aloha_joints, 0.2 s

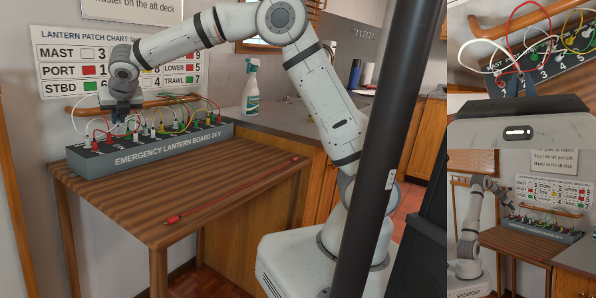R joints -55 29 84 -42 45 71, 535 499 165, 64 9 -76, 15 -99 0, 13. Torso joints 382. Base. Camera -376 521 392, 87 -35 -33, -35 -93 6
[-0.964, 0.505, 1.465, -0.732, 0.790, 1.242, 0.12, 0.382, 0.000, 0.000, 0.000]

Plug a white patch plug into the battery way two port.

[-0.962, 0.531, 1.520, -0.787, 0.731, 1.318, 0.06, 0.382, 0.000, 0.000, 0.000]
